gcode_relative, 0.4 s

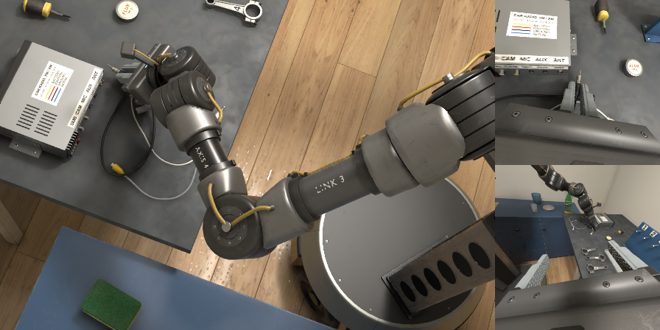R 554 -3 1143, -30 88 -37, 82 44 36, 110. L 531 553 898, 57 29 -77, 44 -90 -1, 11. Camera -44 827 2243, 21 -27 -94, -52 -84 12

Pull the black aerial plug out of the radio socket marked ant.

T1 G91 G1 X0.0 Y0.1 Z0.0
T2 G91 G1 X29.0 Y4.4 Z-10.4 A-0.1 B0.0 C-12.3 S0.2
